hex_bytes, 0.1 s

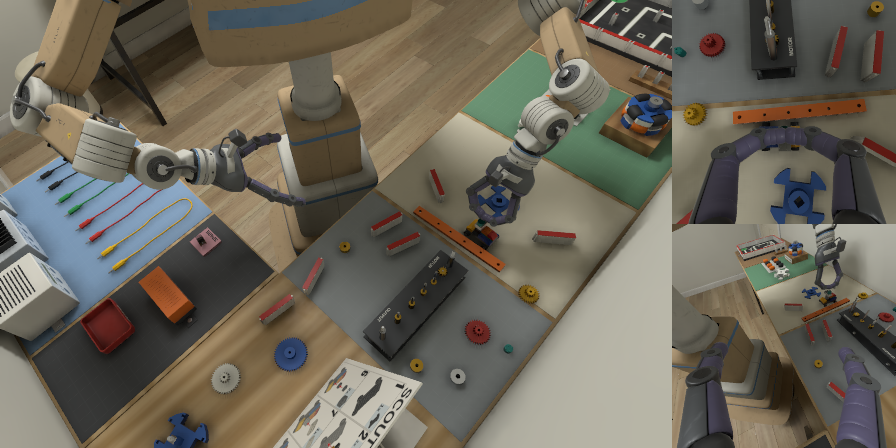R -144 626 506, 75 55 36, 33 15 -93, 126, tips 0 -74 146, 0 74 147. L 246 792 477, -36 87 -34, -68 0 73, 0, tips 0 7 129, 0 -3 129. Base. Camera 865, -7 85 52, 100 8 0

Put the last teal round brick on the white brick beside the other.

8008008008008008000008008008008008008008018007F6800800800FFF800800800800800800800800800
